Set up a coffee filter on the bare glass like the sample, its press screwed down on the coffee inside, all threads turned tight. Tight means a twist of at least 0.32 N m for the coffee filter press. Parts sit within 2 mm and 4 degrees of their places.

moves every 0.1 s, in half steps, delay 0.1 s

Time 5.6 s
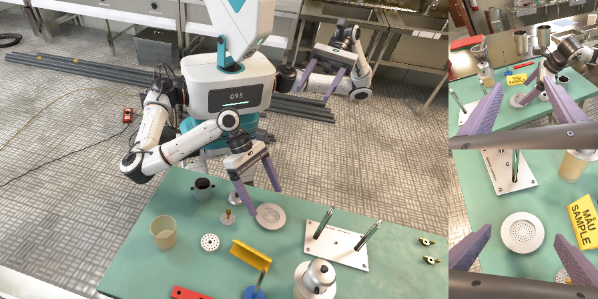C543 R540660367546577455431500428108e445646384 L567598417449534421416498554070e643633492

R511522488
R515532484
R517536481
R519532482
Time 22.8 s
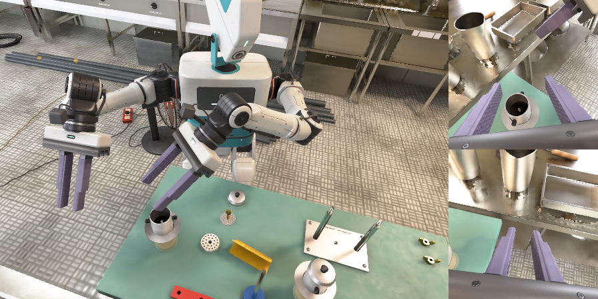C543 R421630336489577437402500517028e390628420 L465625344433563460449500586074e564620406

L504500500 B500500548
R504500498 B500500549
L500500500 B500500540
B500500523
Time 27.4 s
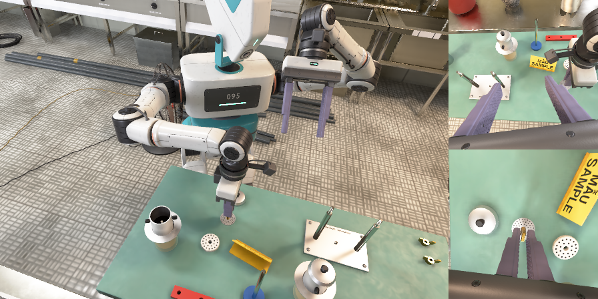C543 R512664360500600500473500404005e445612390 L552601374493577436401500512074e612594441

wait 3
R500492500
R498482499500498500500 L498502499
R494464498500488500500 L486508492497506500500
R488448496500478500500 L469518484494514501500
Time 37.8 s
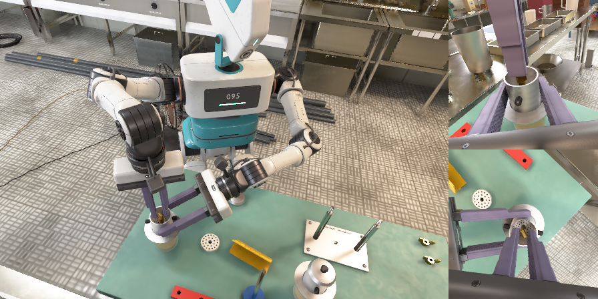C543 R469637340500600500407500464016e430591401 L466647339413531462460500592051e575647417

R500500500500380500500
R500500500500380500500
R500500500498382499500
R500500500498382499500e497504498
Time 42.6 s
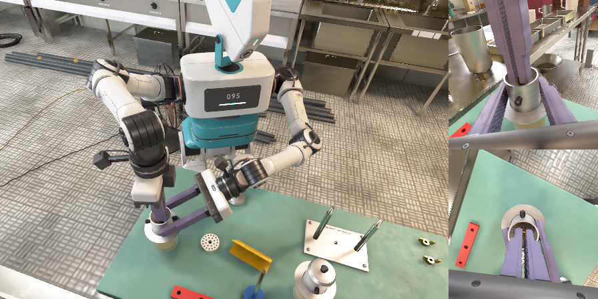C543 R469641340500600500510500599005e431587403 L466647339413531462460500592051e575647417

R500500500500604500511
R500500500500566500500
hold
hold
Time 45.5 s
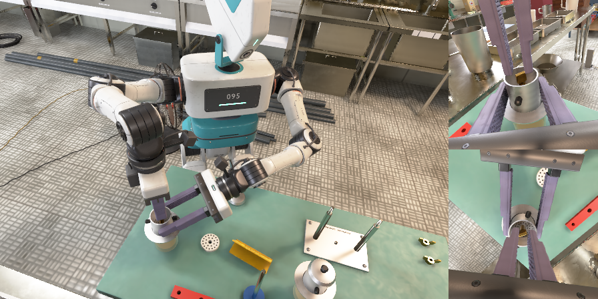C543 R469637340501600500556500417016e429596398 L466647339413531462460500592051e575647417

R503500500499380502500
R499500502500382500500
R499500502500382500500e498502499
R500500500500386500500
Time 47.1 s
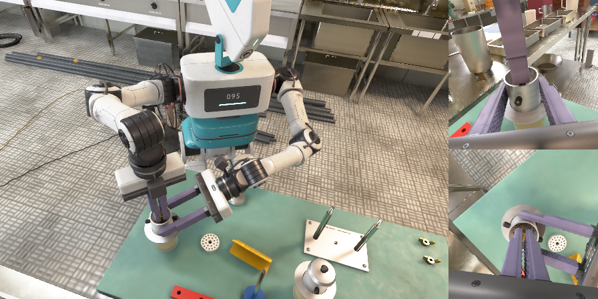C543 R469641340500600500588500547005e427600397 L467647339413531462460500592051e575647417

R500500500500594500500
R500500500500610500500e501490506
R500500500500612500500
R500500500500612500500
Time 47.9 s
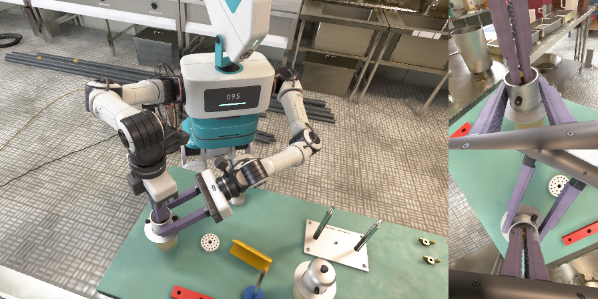C543 R469641340500600500553500416005e427597398 L467647339413531462460500592051e575647417

R502500501500612500500
R500500500501612498500
R501500498501612498500
R501500498500612500500e502486507
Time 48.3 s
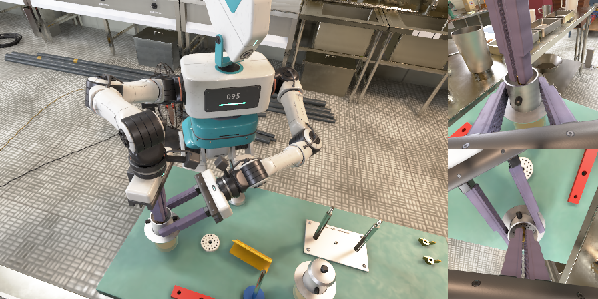C543 R469641340500600500472500404005e428595399 L467647339413531462460500592051e575647417

R501500498500612500500
R500500500500612500500
R500500500500612500500
R500500500500614500500
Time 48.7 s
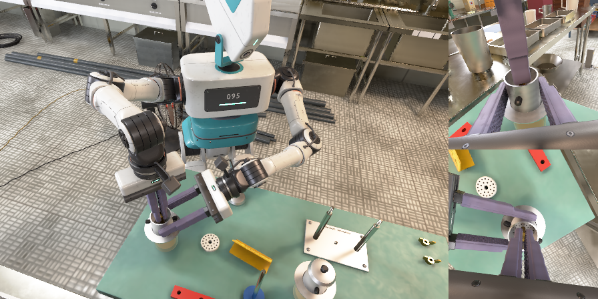C543 R469641340500600500406500467005e428593400 L467647339413531462460500592051e575647417

R501500498500614500500
R500500500500612500500e506484509
R500500500500612500500
R500500500500612500500
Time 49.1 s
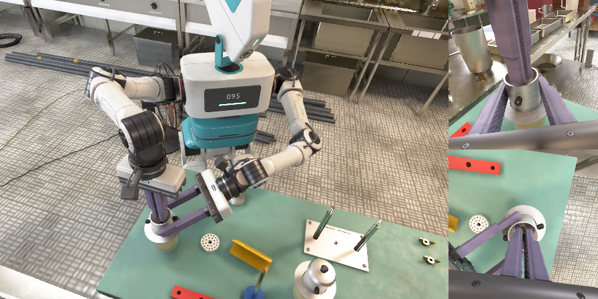C543 R469641340500600500408500539005e429591401 L467647339413531462460500592051e575647417

R501500498500612500500
R501500498500612500500
R501500498500612500500
R500500500500614500500
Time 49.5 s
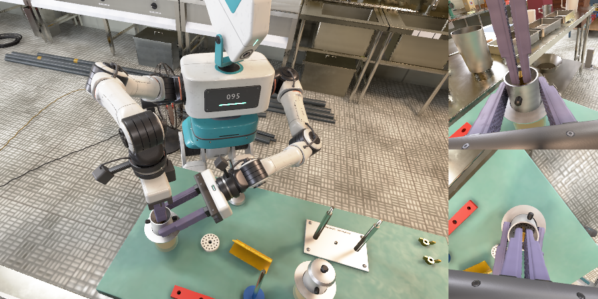C543 R469641340500600500468500595005e430588403 L467647339413531462460500592051e575647417

R500500500500614500500e508482509
R500500500500612500500
R500500500500604500511
R500500500500566500500
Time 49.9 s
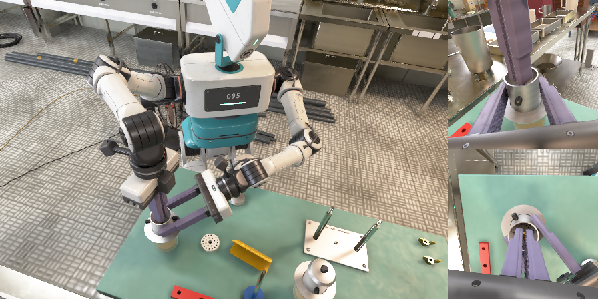C543 R469641340500600500557500582005e432585405 L466647339413531462460500592051e575647417

hold
hold
hold
hold
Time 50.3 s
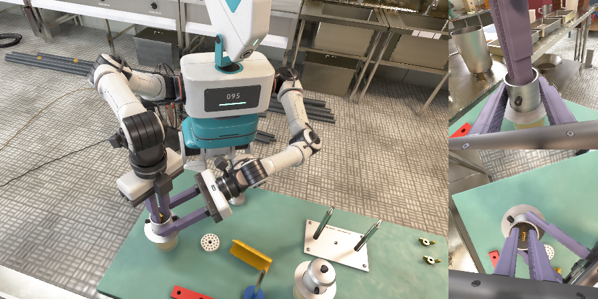C543 R469641340500600500565500576016e432584405 L466647339413531462460500592051e575647417

R500498500500494500500
R500486500500458500500
R500476500500418500500
R500482500500394500500
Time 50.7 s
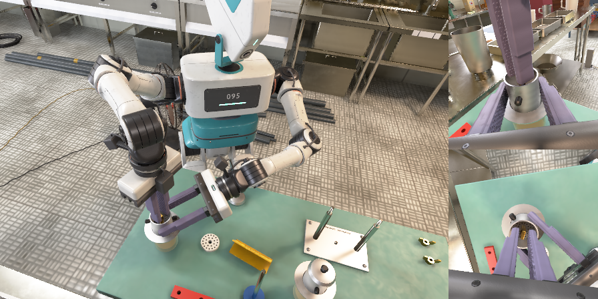C543 R469639340500600500538500592016e432585404 L466647339413531462460500592051e575647417

R500494500500384500500
R500500500500382500500e495510496
R500500500500382500500
R500498500500380500500
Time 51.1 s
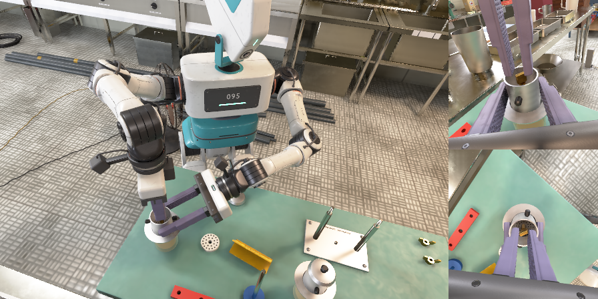C543 R469638340500600500464500593016e432587403 L466647339413531462460500592051e575647417

R500500500500380500500
R500500500498382499500
R500500500498382499500
R500500500500380500500e498506496
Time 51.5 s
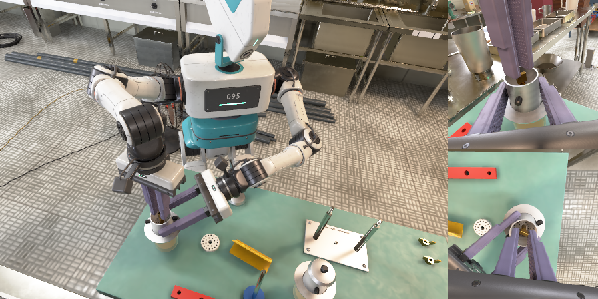C543 R469638340501600500405501530016e430590402 L466647339413531462460500592051e575647417

R500500500500380500500
R500500500500382500500
R500502500500382500500
R500500500498380499500
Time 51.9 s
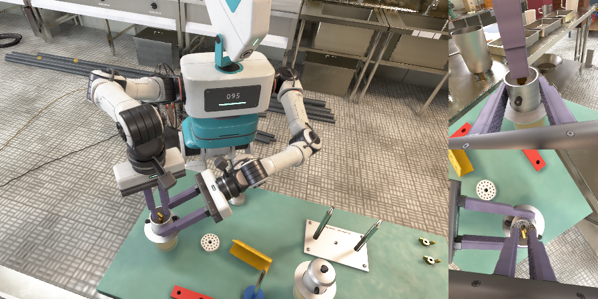C543 R469638340500600500417500444016e430592400 L466647339413531462460500592051e575647417

R500500500498380499500
R500500500500382500500e501504498
R500500500500382500500
R502498501500380500500
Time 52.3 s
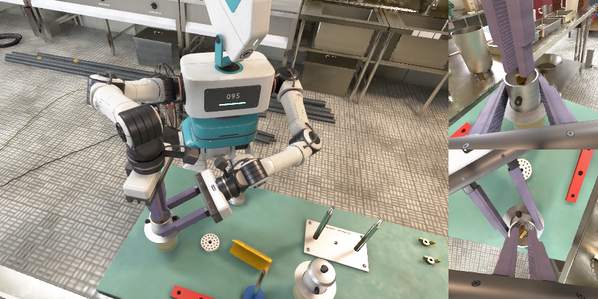C543 R469638340501600500503500400016e429594399 L466647339413531462460500592051e575647417

R500500500500380500500
R500500500500380500500
R500500500500382500500
R500500500498382499500
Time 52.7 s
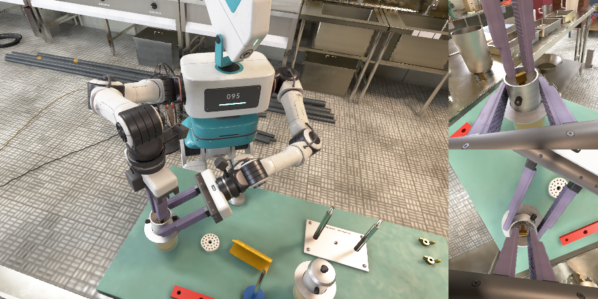C543 R469638340500600500573500432016e429596398 L466647339413531462460500592051e575647417

R500502500498380499500e498502499
R500500500499380502500
R500498500499386502500
R500500500500414500500
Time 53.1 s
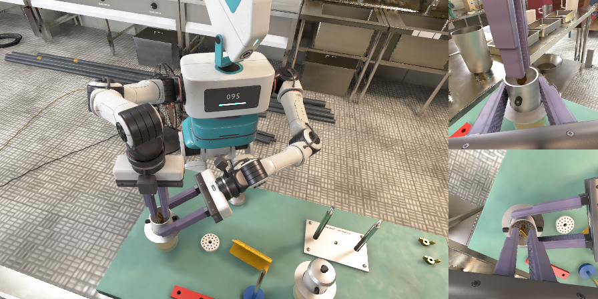C543 R469638340500600500597500524016e429597398 L467647339413531462460500592051e575647417

R500504500500446500500
R500516500500474500500
R500526500500492500484
R500518500
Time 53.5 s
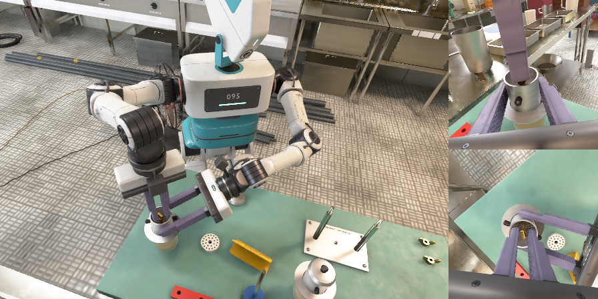C543 R469641340500600500588500548016e428600397 L466647339413531462460500592051e575647417

R500506500
hold
hold
hold
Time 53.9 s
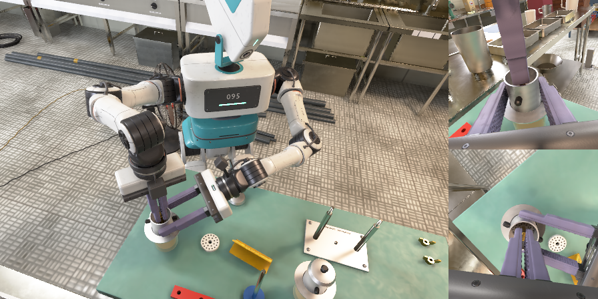C543 R469641340500600500588500548005e427600397 L466647339413531462460500592051e575647417

hold
hold
R502500501500546500500
R500500500500594500500
R500500500500612500500
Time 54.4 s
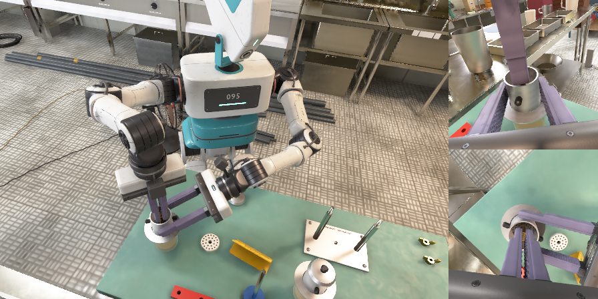C543 R469641340500600500594500535005e427600397 L466647339413531462460500592051e575647417

R502500501500612500500e501488506
R502500501500612500500
R502500501501612498500
R502500501501612498500
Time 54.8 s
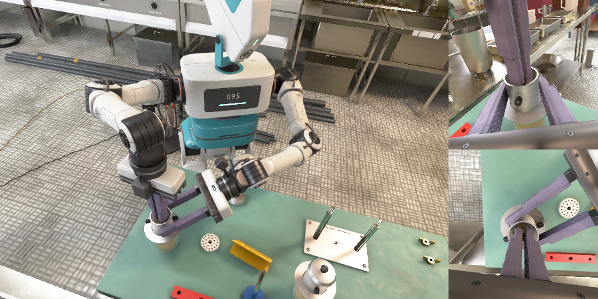C543 R469642340500600500589500454005e427598398 L467647339413531462460500592051e575647417

R502500501501612498500
R502500501500612500500e501488506
R502500501500612500500
R502500501501612498500
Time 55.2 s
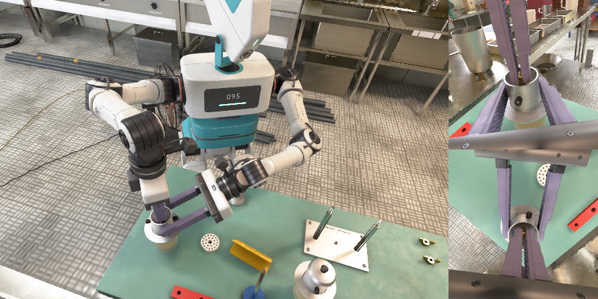C543 R469642340500600500524500403005e428596399 L467647339413531462460500592051e575647417

R503500500501612498500
R503500500500614500500
R503500500500614500500e501486508
R501500498498612499500
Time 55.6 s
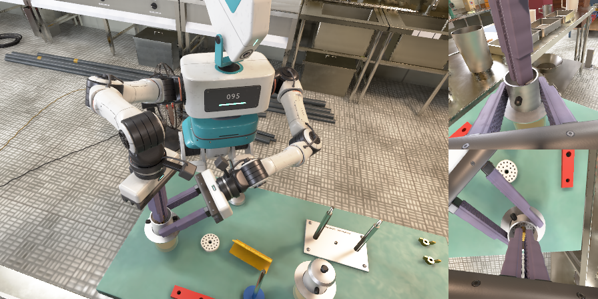C543 R469642340500600500435500424005e428594400 L467647339413531462460500592051e575647417

R500500500500612500500
R500500500500612500500
R501500498500612500500
R501500498500612500500e506486509
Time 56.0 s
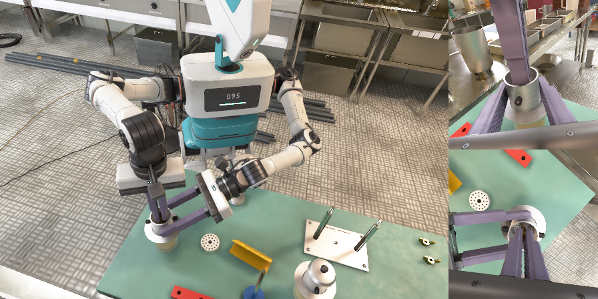C543 R469642340500600500400500498005e428592401 L467647339413531462460500592051e575647417

R501500498500612500500
R500500500500614500500
R498500499500614500500
R498500499500612500500
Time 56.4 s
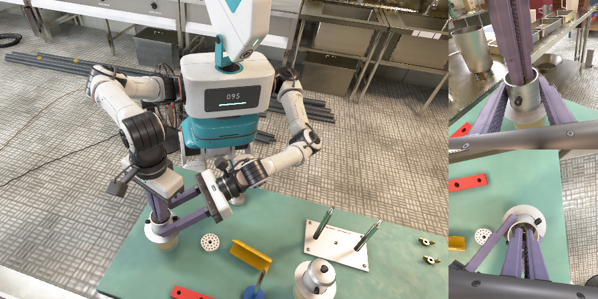C543 R469642340500600500432500574005e430589402 L466647339413531462460500592051e575647417

R501500498500612500500
R500500500500612500500e508484509
R500500500500612500500
R500500500500612500500
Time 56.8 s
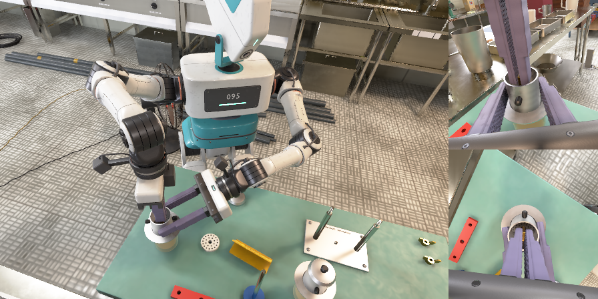C543 R469642340500600500510500600005e431586404 L466647339413531462460500592051e575647417

R500500500500606500511
R500500500500566500500
R500500500501524498500
hold
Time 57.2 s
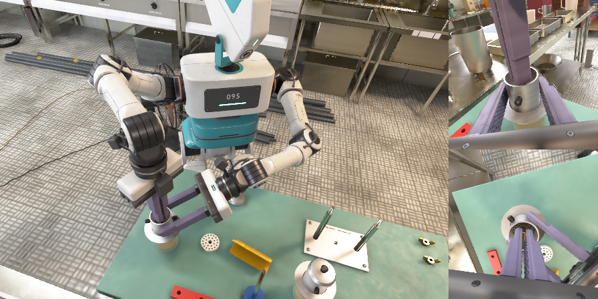C543 R469642340500600500564500577005e432585405 L466647339413531462460500592051e575647417

hold
hold
R500498500500492500500
R500486500500456500500
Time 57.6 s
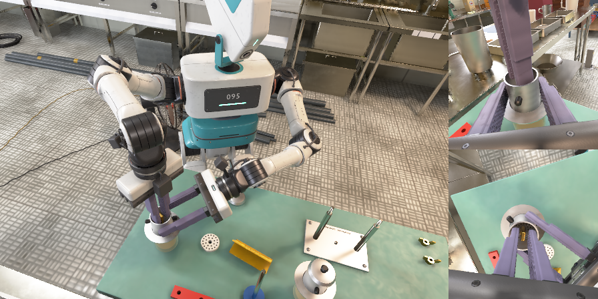C543 R469642340501600500565499576016e432585405 L466647339413531462460500592051e575647417

R500476500500418500500
R500482500500394500500
R500494500497386500500e495504496
R500500500498382499500
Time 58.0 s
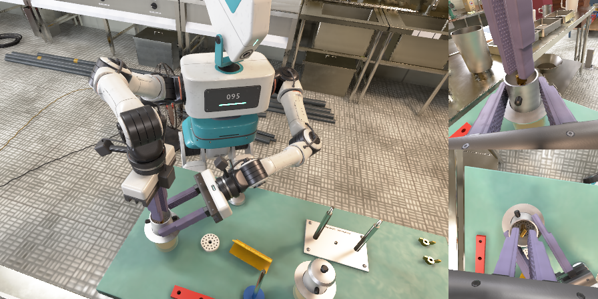C543 R469638340500600501518499598016e432586404 L466647339413531462460500592051e575647417

R500498500500380500500
R500500500500380500500
R500500500500382500500
R500500500498382499500
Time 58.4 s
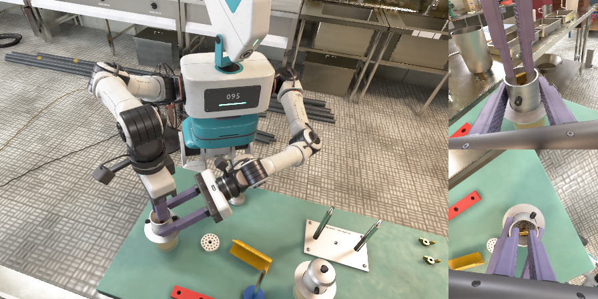C543 R469638340500600500435500576016e431588402 L466647339413531462460500592051e575647417

R500500500498382499500
R500502500499380502500e497506498
R500500500499386502500
R500500500500414500500
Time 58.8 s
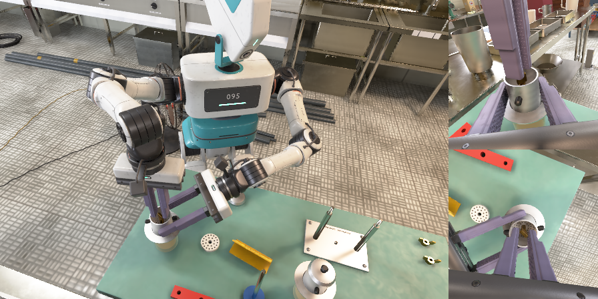C543 R469638340500600500401500486016e430591401 L466647339413531462460500592051e575647417

R500502500501446498500
R500514500500474500500
R500524500500492500484
R500520500
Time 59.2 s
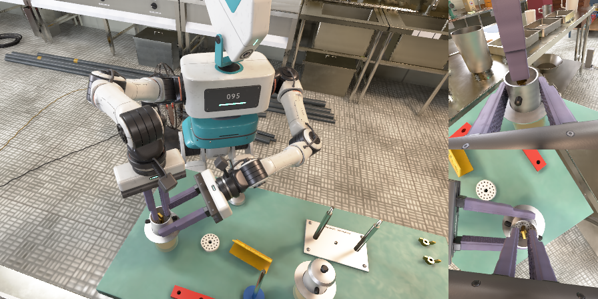C543 R469639340500600500412500452016e429592400 L466647339413531462460500592051e575647417

R500508500
hold
hold
hold
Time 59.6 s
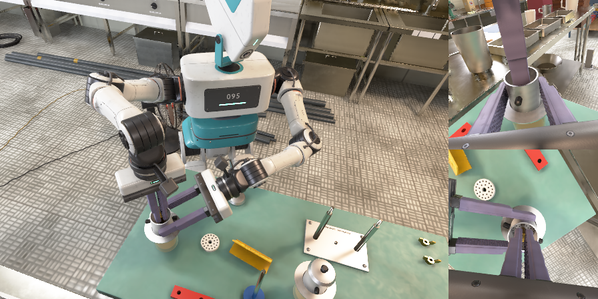C543 R469642340500600500412500452005e428593400 L466647339413531462460500592051e575647417

hold
hold
R500500500500532500500
R500500500500566500500
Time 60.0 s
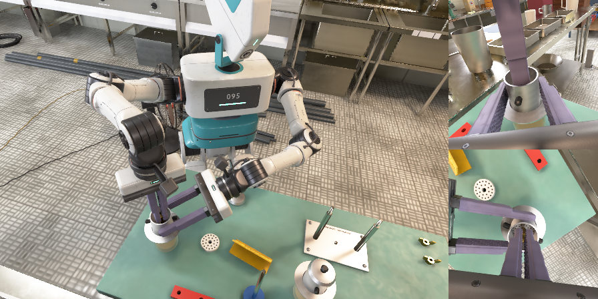C543 R469642340500600500408500461005e428593400 L467647339413531462460500592051e575647417

R500500500500578500500
R502500501500574500500e502488507
R502500501500562500500
R502500501500550500500
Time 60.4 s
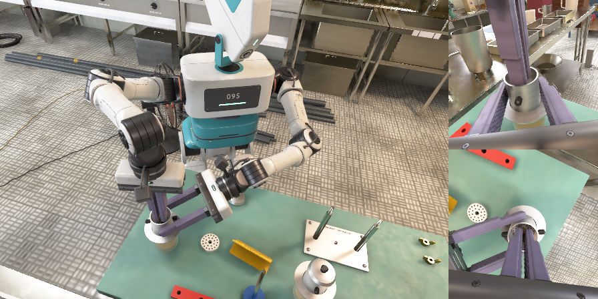C543 R469642340500600500400500509005e428592401 L467647339413531462460500592051e575647417

R500500500500544500500
R500500500500542500500
R500500500500540500500
R500500500500542500500
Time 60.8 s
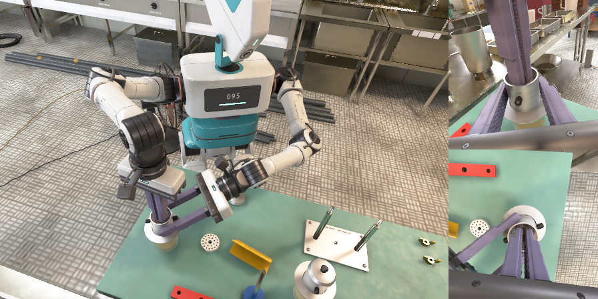C543 R469642340500600500408500540005e429591401 L467647339413531462461500592051e575647417

R500500500500544500500
R500500500500540500500
R501500498500526500500
hold
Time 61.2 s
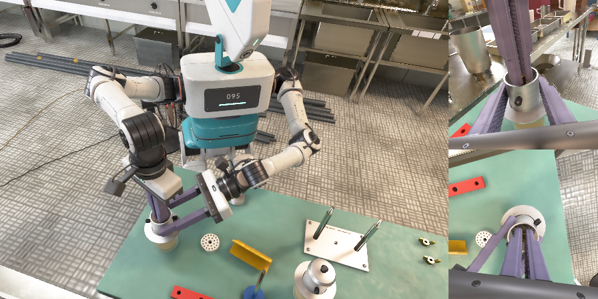C543 R469642340500600500423500564006e429590402 L467647339412531463461500592051e575647417

hold
hold
R502500501498504499510
hold
R503500500501502498500
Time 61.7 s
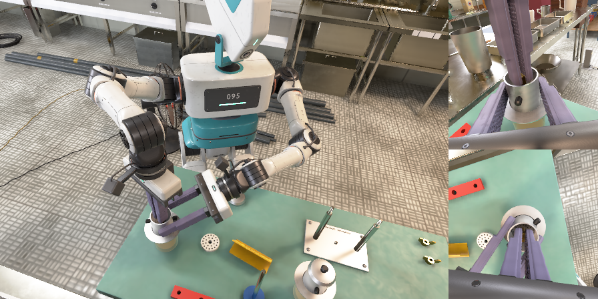C543 R469642340500600500424500565006e429590402 L467647339412531463461500592051e575647417

R501500498
hold
hold
L500500500500500500519
